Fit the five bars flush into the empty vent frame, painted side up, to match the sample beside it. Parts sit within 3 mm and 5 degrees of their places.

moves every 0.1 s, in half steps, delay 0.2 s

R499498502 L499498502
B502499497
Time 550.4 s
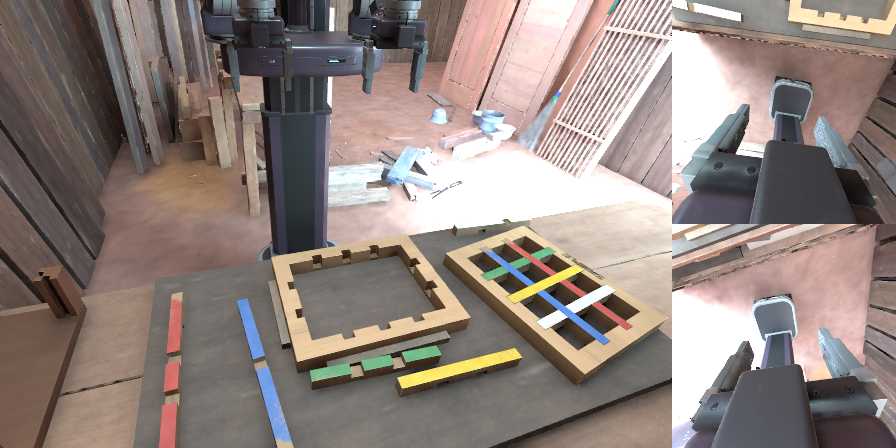C536 R465552441499600500403499476094e447438478 L531550440500600501402500478094e529442488

B506497488
B512494476
B518491464
B523489453
B527486443
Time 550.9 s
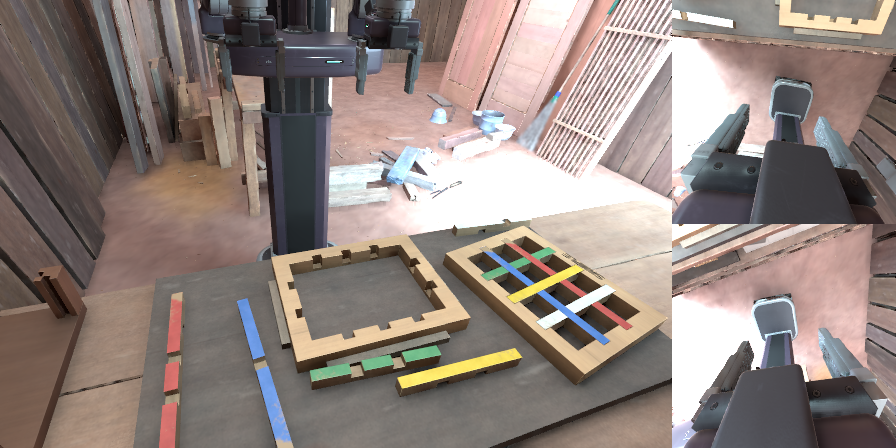C536 R460552438499600500402499481094e444438476 L526550435500600501401500483094e526442483

B531483436
B534482430
B535481425
B536480423
B537480424
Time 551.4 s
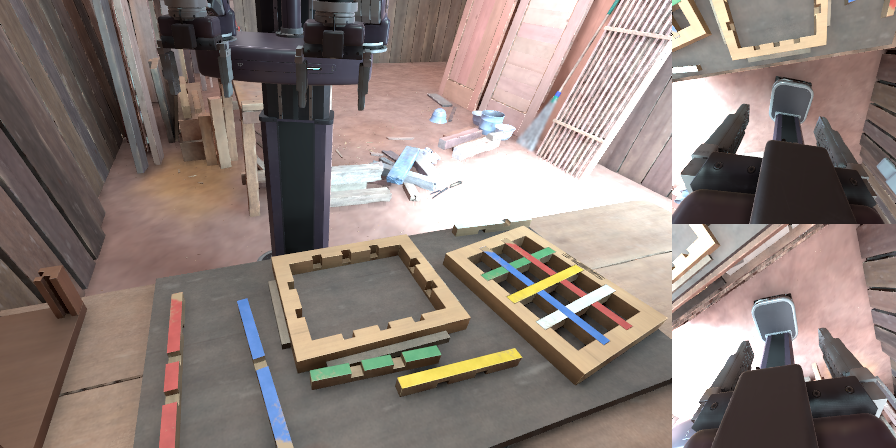C536 R433552427499600500400499505094e428438468 L496550408500600501400500506094e510442457

B536480426
L500498504 B534481429
B531483435
B527486443
B523488453
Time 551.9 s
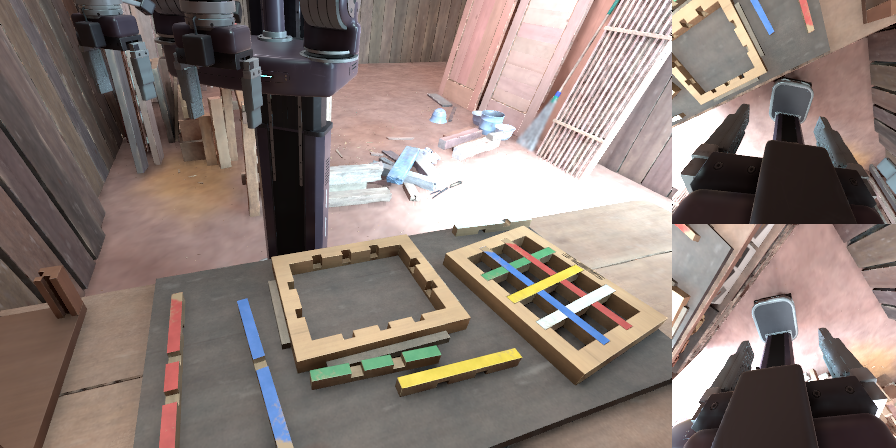C536 R399552422500600500405500532094e406438464 L454550386501600501406500534094e481442430

B518491464
B512494475
B506497487
hold
hold
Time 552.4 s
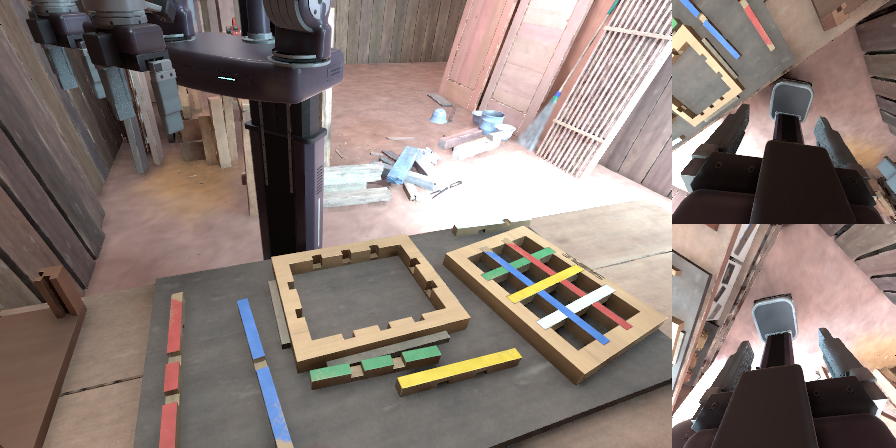C536 R381552424500600500411500546094e393438464 L431550380501600501412500547094e462442418

hold
hold
hold
hold
hold
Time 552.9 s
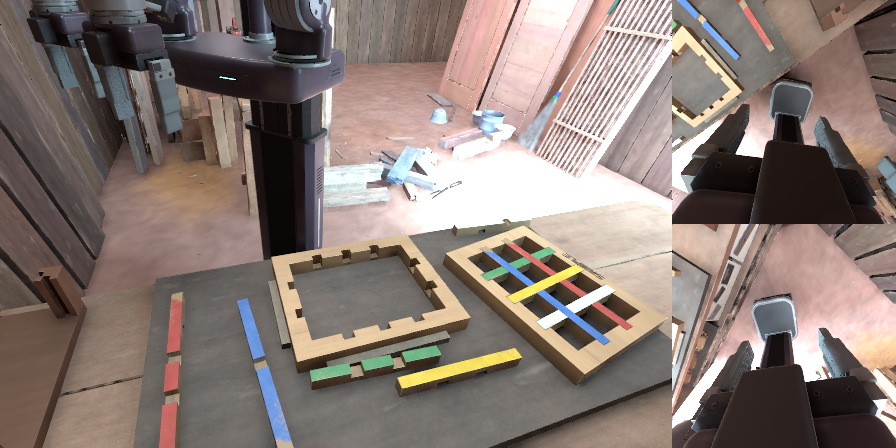C536 R382552424500600500411499546094e392438464 L431550381501600501412500547094e461442418

R503498503
hold
hold
E510501
E535505
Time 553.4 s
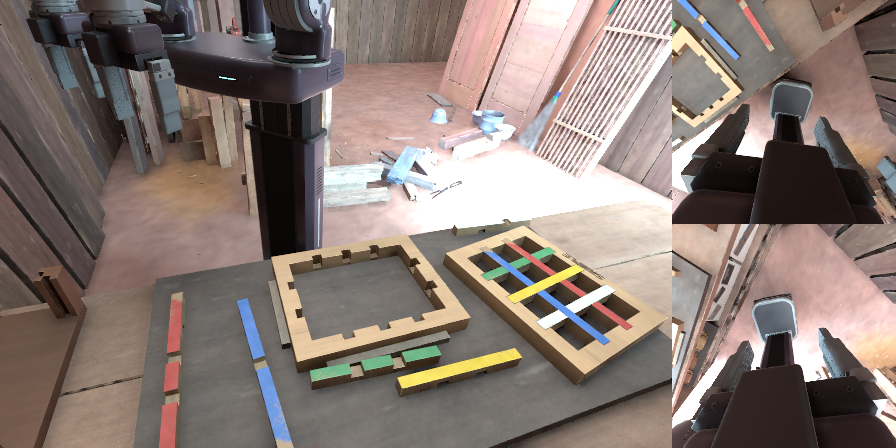C536 R382552424500600500411499546094e392438464 L431550381501600501412500547094e461442418

E568510
E598515
E612517
E608516
E584512
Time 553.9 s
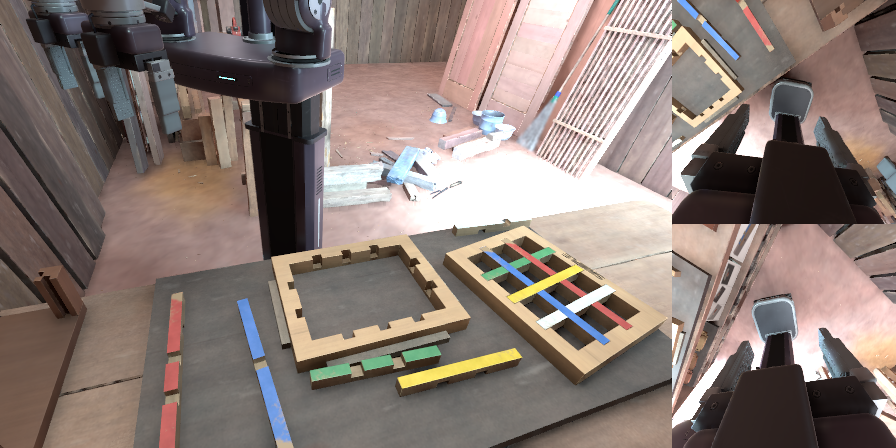C536 R382552424500600500411499546094e392438464 L431550381501600501412500547094e461442418

E551507
hold
hold
hold
hold
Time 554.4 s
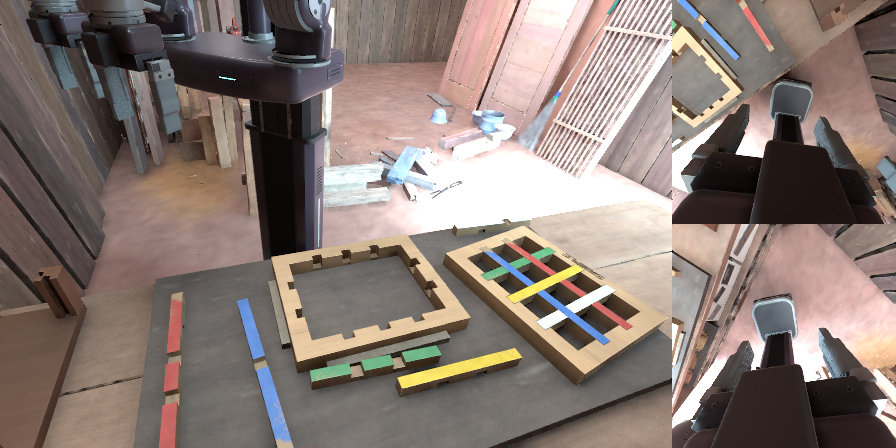C536 R382552424500600500411499546094e392438464 L431550381501600501412500547094e461442418

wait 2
R501500503 L501500503
R501506503e500508500 L501506503e500508500
R501518503e500520500 L501518503e500520500
R501532503e500534500 L501532503e500534500
R499542502e499542497 L502542501e499542497
R500550500e497546492 L500550500e496546494
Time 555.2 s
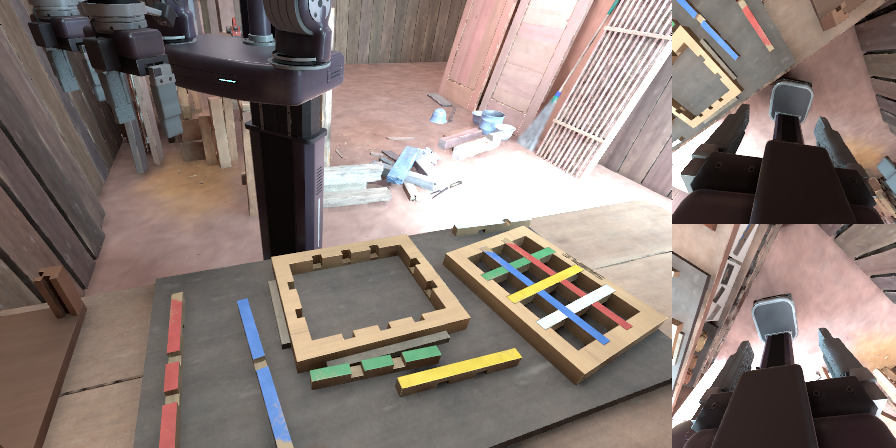C536 R382555424500600500411499546094e392440464 L431552381501600501412500547094e461444417

R502546501e500544496 L499546502e497544497
R501542503e501542498 L501542503e500542500
R501540503e500542500 L503540503e500542500
R501540503e500542500 L501540503e500542500
R501540503e500542500 L501540503e500542500
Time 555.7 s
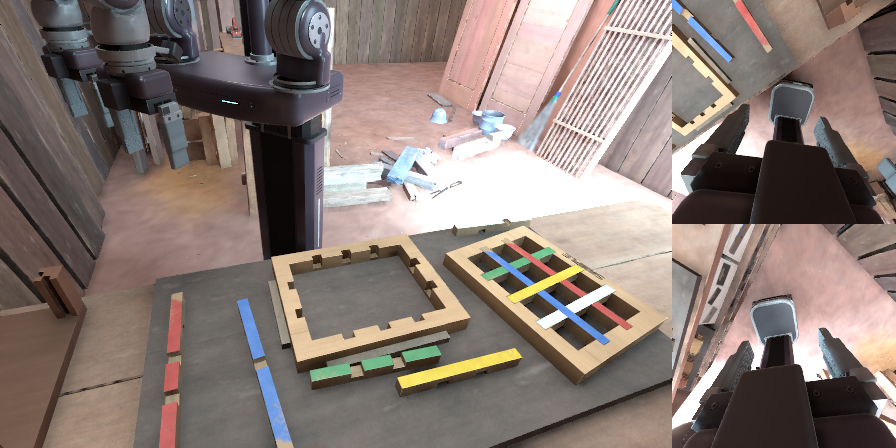C536 R381567424500600501411499546094e392452462 L431565380501600501412500547094e460456417

R502540501e500542500 L499538502e500542500
R502540501e500542500 L501538503e500542500
R501538503e501540503 L502538501e502540501
R501538503e499540502 L502538501e502540501
R501540503e500540500 L501540503e500542500
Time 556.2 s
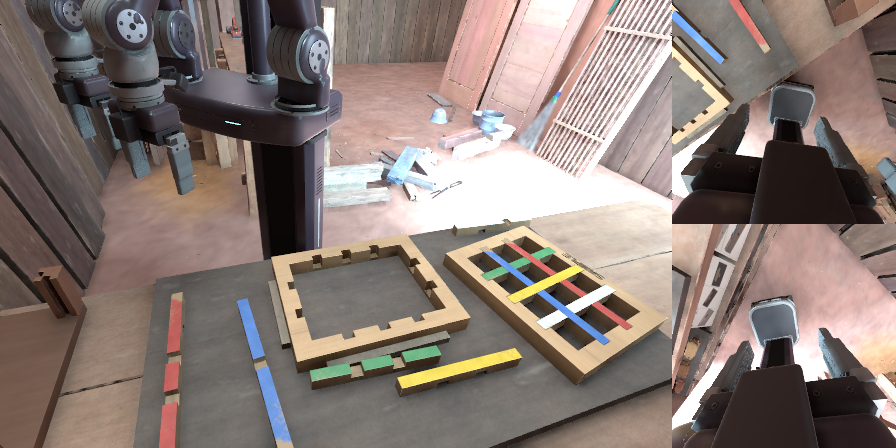C536 R382579424500600500411499546094e392463462 L431576381501600501412500547094e460467417

R499538502e500540500 L501538503e500540500
R499536502e501538503 L501536503e502538501
R501530503e502536507 L501530503e503536503
R502518501e503528510 L499518502e504528506
R502506501 L499506502
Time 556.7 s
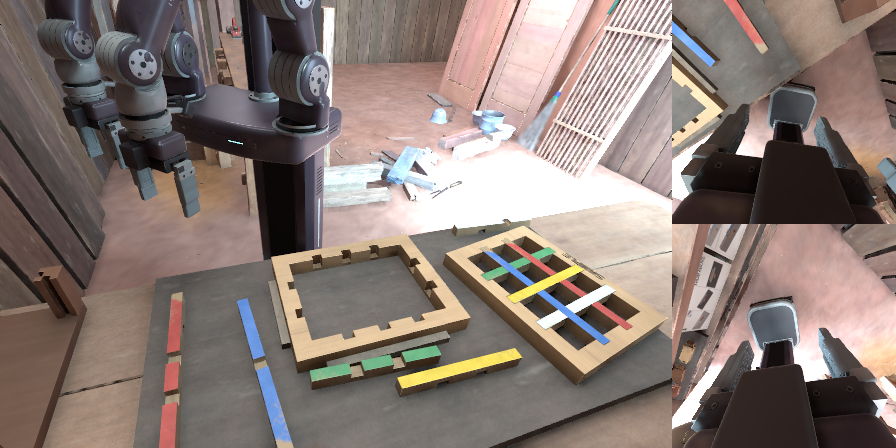C536 R381590424500600500411499546094e392474463 L431587381501600501412500547094e460478417

hold
L502500501
hold
hold
L524502488500506500495
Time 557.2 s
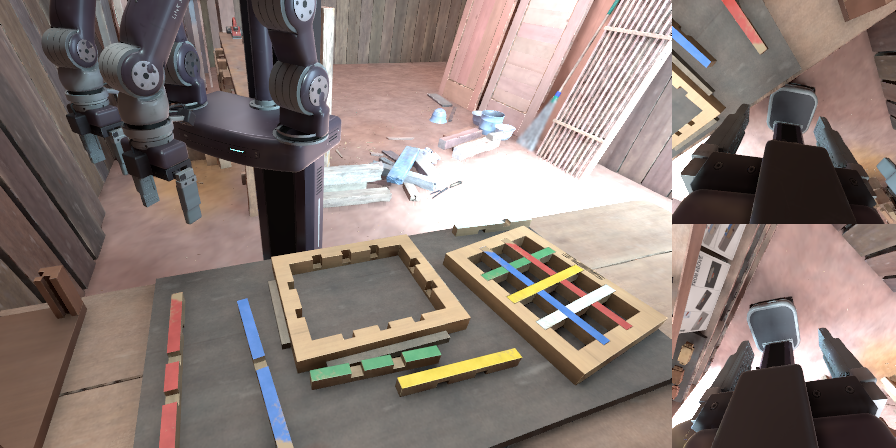C536 R382592424500600500411499546094e392478464 L431590381501600501412500547094e461482418

L550504472500514500487
L577506457500520500500
L597510445498526499491
L606512438498530499500
L608512437498530499491
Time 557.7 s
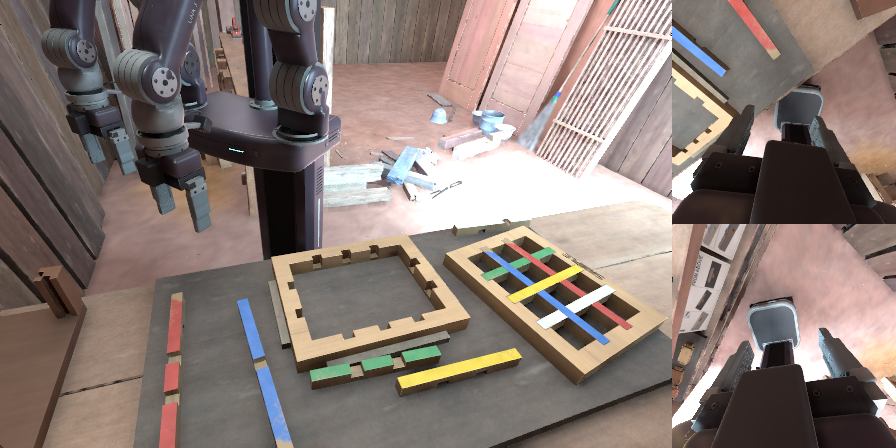C536 R382592424500600500411500546094e392478464 L441591375500600501416499555081e465482414

L611510436497530497500
L610510438497530497491
L610510438499530497500
L609510435499530497491
L609510435497530497500
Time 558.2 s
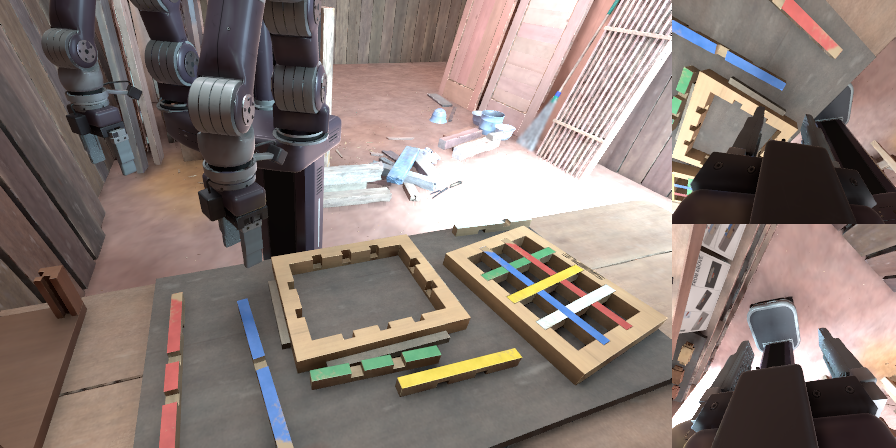C536 R382592424500600500411500546094e392478464 L469594357499600501435499576054e477486403

L610510438497530497492
L607510441497528497500
L600510442499528497490
L589516449498530499500
L574524458496530499500
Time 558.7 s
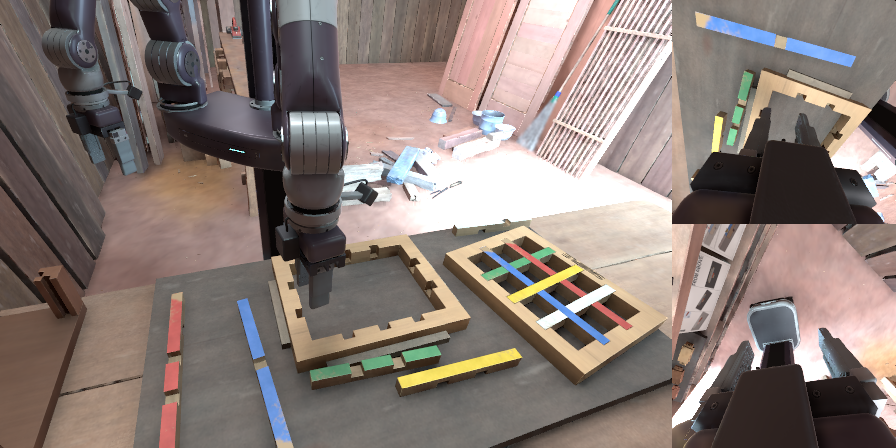C536 R382592424500600500411499546094e392478464 L498598339499600501458499591037e491495391

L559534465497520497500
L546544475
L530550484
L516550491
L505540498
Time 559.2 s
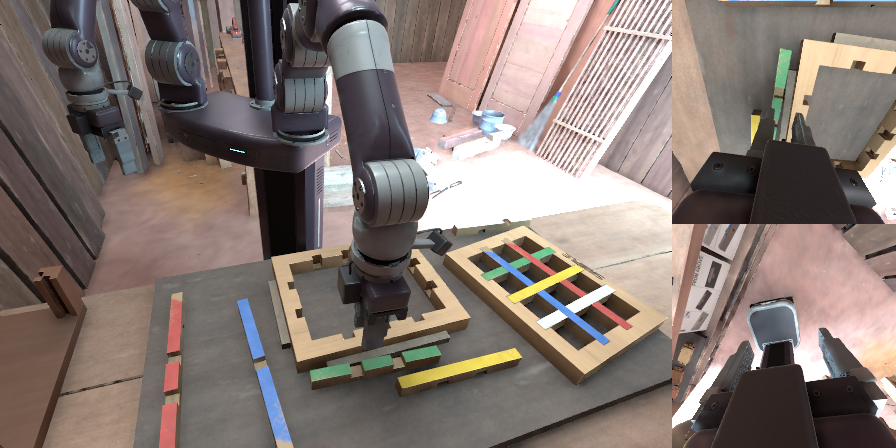C536 R382592424500600500411499546094e392478464 L516606328500600501477499597027e502508382

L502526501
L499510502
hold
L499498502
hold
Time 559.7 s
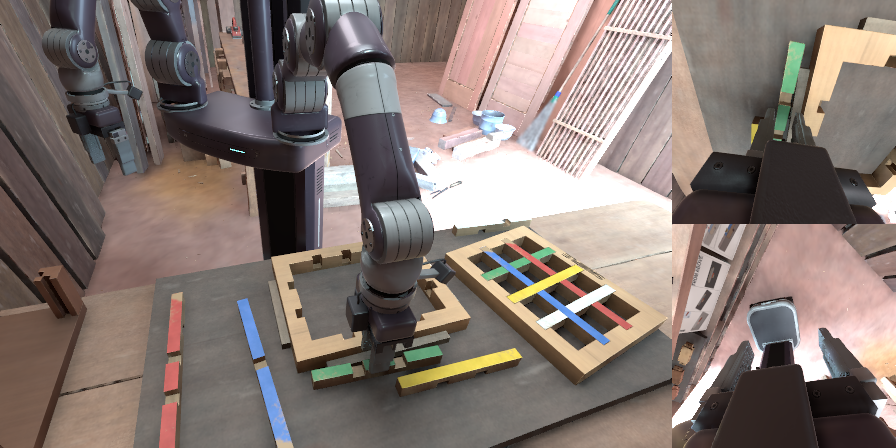C536 R382592424499600500411499546094e392478464 L518615326500600500477500597027e503515379

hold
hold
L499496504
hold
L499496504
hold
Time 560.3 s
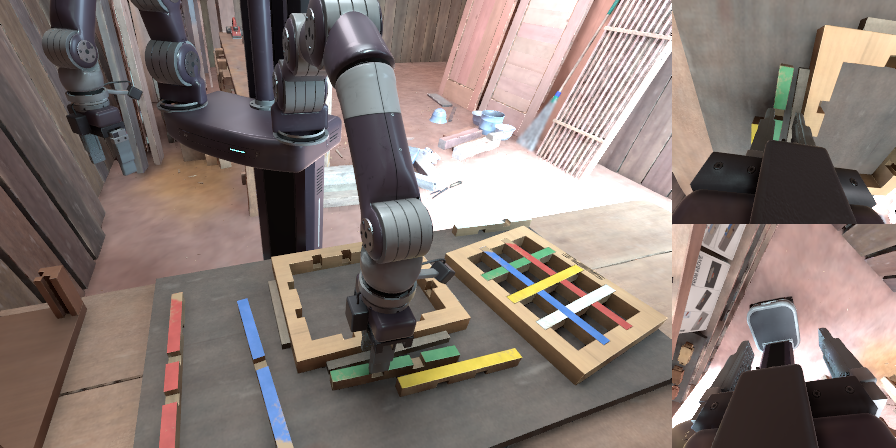C536 R382592424499600500411499546094e392478464 L518615326500600500477500597027e503515379

hold
L504506495
L509514488499498502500
L506520491
L501520496
L501512496
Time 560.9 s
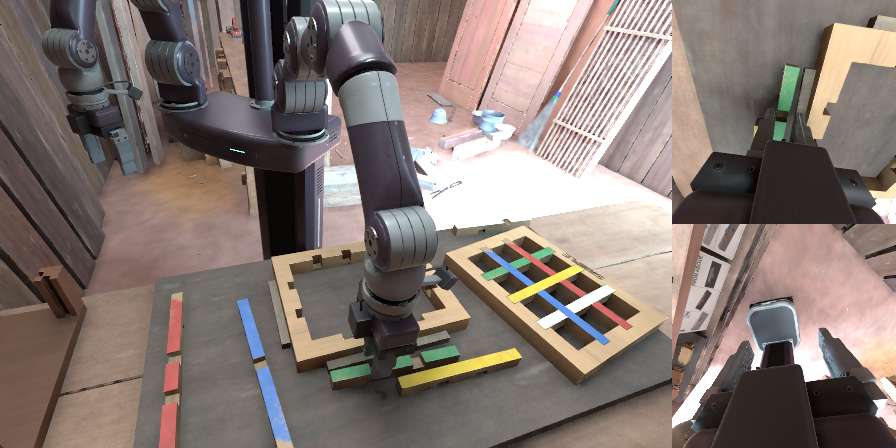C536 R382592424500600500411499546094e392478464 L519618325499600500477500597027e504517378

L501506496
L501508496
L500514500
L499512502
hold
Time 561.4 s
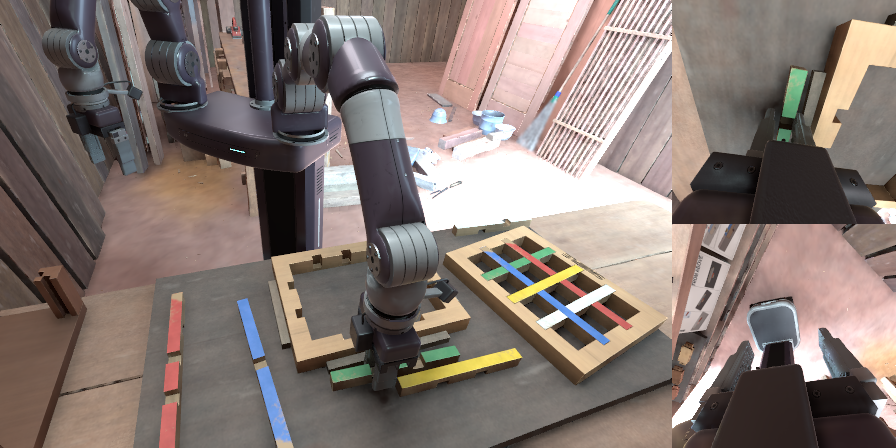C536 R382592424499600500411499546094e392478464 L520622323499600500476500597027e505522376

hold
L499496502498500499473
hold
hold
hold
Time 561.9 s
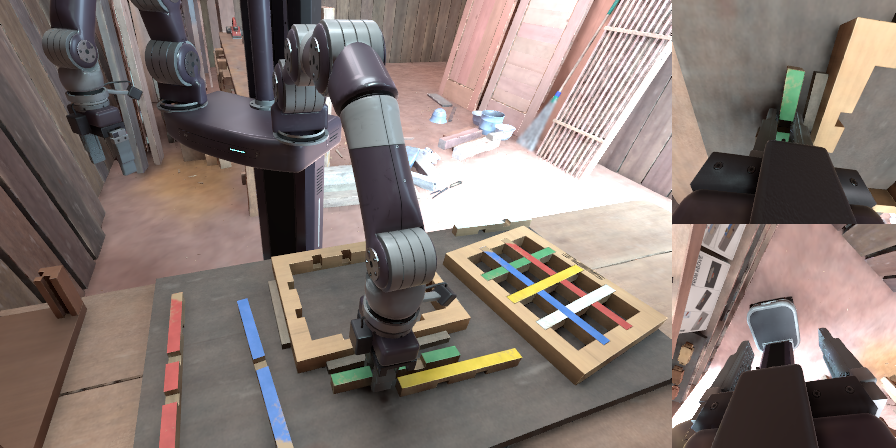C536 R382592424499600500411499546094e392478464 L520623323500600499476500597018e505523376

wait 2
L499472504
L498446506
L492424514500496500500
L485420526503486499500
L482442534503458499500
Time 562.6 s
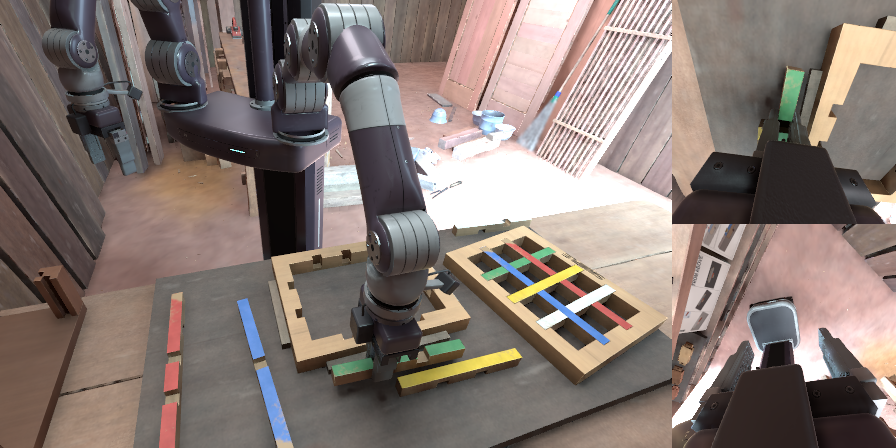C536 R382592424499600501411499546094e392478464 L519616324500600499476501597018e504518378

L481472538502430501500
L476490544502416501500
L474494550502414501500
L470496555504414501500
L469496557504416501500
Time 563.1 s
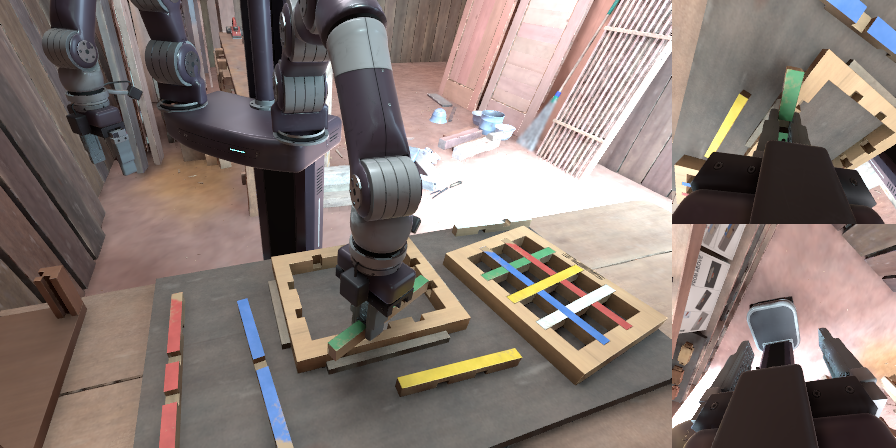C536 R382592424499600501411499546094e392478464 L514606333501600500429500570018e501505385

L474498550503418499500
L477500543504422501500
L481502533504432501500
L486502525502444501500
L489502522502456501500
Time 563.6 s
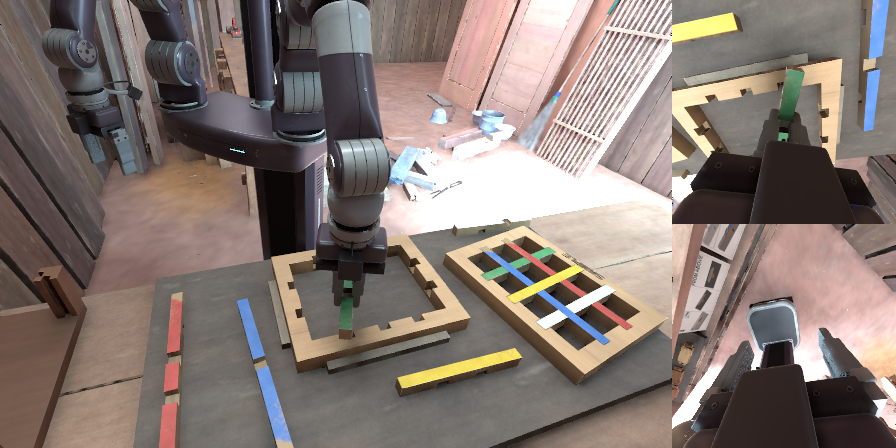C536 R382592424499600501411499546094e392478464 L508606346500600503400500501018e497498391

L489504522500470500500
L489514523500484500500
L489522523
L492520516
L495516507
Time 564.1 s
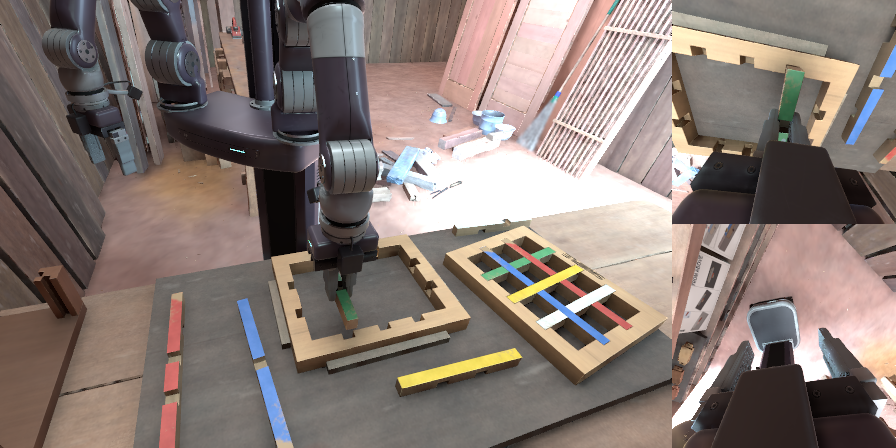C536 R382592424499600500411499546094e392478464 L505609352499600503404500471018e496497393

L499508504
hold
hold
L499498502
L500502500
L503506499
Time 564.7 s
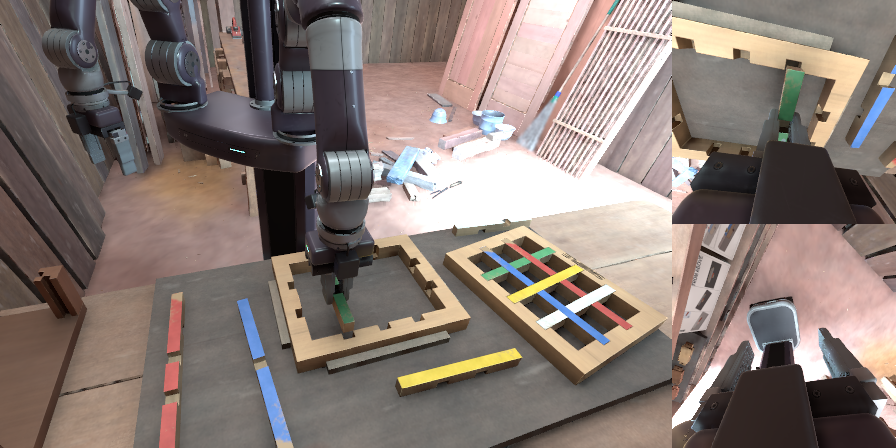C536 R382592424499600500411499546094e392478464 L504612353499600503404500471018e496498392

L503508499502500501500
L502508501
L499506502
L499504502
L501500498
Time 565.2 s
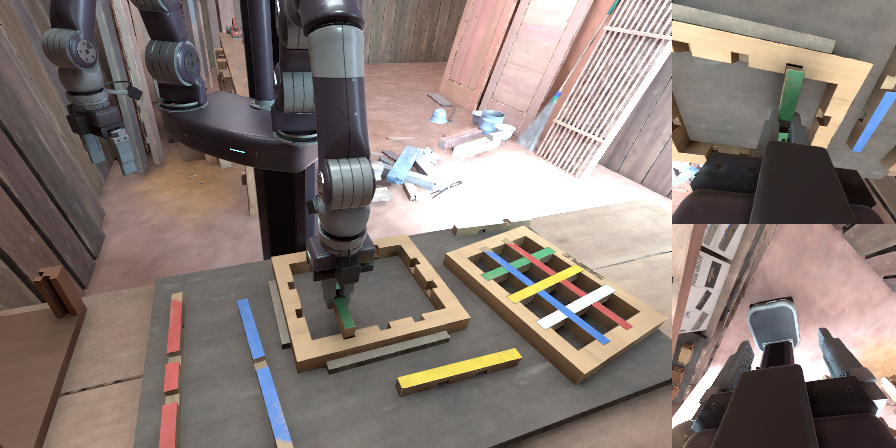C536 R382592424499600500411499546094e392478464 L505614352499600504404500471018e497500390

L501500498496500499500
L500500500494500498500
L499500502
L499504502496500499500
L497506501
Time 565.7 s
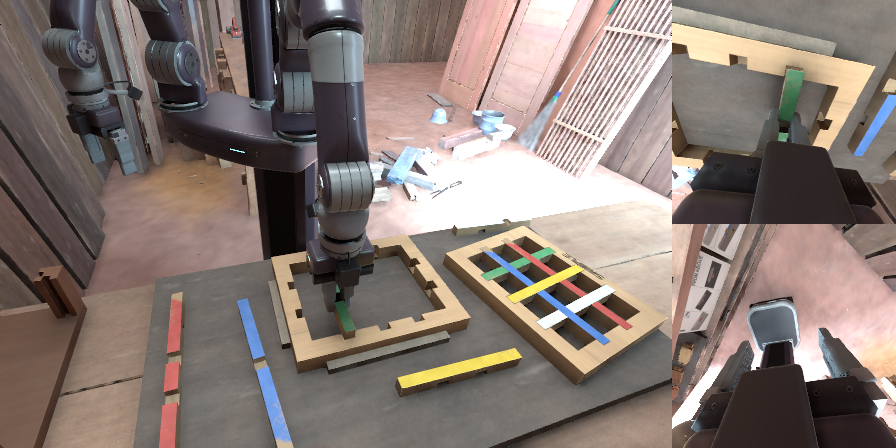C536 R382592424499600500411499546094e392478464 L505616352499600502404500471018e497501390

L496508499497500501500
L496508499
L498506499
L498506499
L498508499
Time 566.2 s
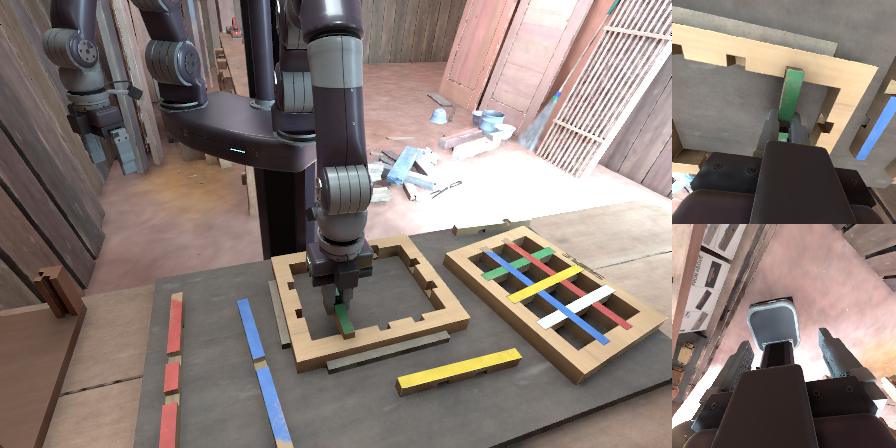C536 R382592424499600500411499546094e392478464 L504618352500600500404500471018e497502389

L498510499
L498510499
L498510499
L498508499
hold
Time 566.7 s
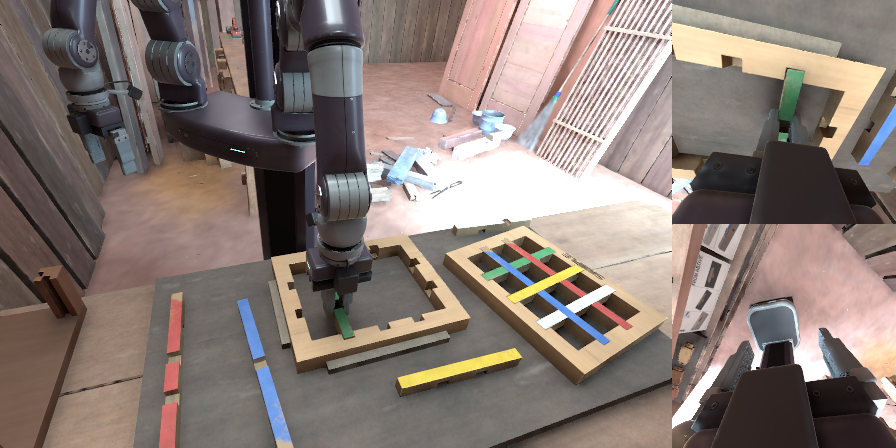C536 R382592424499600500411499546094e392478464 L504620352500600500404500471018e497504388

L498498499
hold
hold
hold
L499498502500500500500
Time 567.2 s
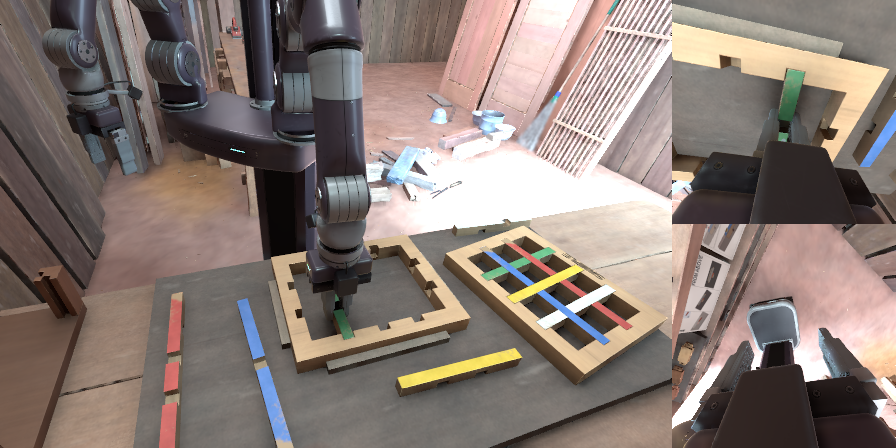C536 R382592424499600500411499546094e392478464 L504621352500600500404500471018e497504388

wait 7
L499498502500500500511
hold
hold
hold
L499494504
L499474502
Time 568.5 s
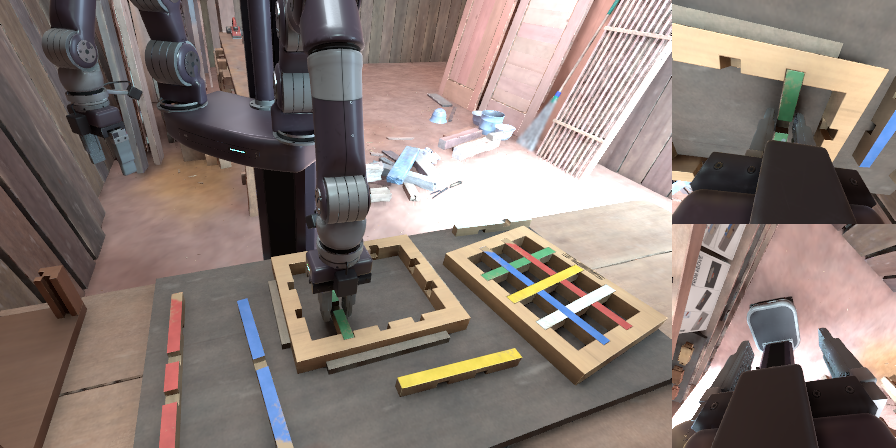C536 R382592424499600500411499546094e392478464 L504621352500600500404500471029e497504388

L496452500
L477432493
L453424484499500502500
L425444471
L401470461
